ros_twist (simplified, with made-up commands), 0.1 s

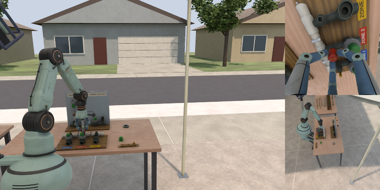R 307 -163 86, 0 0 -100, -68 73 0, 28, tips 0 -22 147, 19 11 147, -20 11 147. Base. Camera -1206 -464 685, 97 -8 -23, -9 -100 -1

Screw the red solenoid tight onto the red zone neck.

twist: {linear: {x: 0.000, y: 0.000, z: 0.000}, angular: {x: 0.00, y: 0.00, z: -0.53}}
gripper: {position: 0.018}
thumb: {thumb_x: 0.000, thumb_y: 0.026, thumb_z: 0.003}
index: {index_x: -0.013, index_y: -0.012, index_z: 0.000}
middle: {middle_x: 0.021, middle_y: -0.012, middle_z: 0.003}
cmd_vel: {linear: {x: 0.000, y: 0.000}, angular: {z: 0.00}}
